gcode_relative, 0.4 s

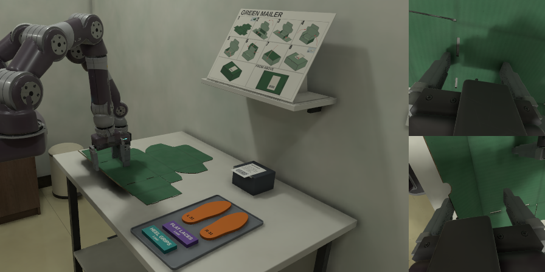R 376 -20 69, 11 6 -99, 99 2 11, 94. L 477 97 15, 1 0 -100, 2 -100 0, 94. Base. Camera -124 -1204 632, 59 73 -33, 79 -61 5

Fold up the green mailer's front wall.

T1 G91 G1 X46.2 Y-9.9 Z9.7 A-1.4 B1.8 C0.1 S94.0
T2 G91 G1 X0.5 Y0.0 Z-0.3 A0.0 B0.0 C0.0 S94.0
